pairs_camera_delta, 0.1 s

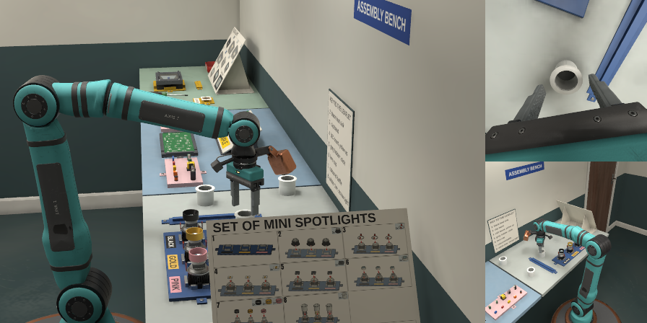R 7 124 2042, 1 94 33, -62 -25 74, 76. Base. Camera 858, -1 -95 -33

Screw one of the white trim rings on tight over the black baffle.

position x=+0 y=+16 z=+6 | base forward=+0 left=+0 turn_left=+0.0
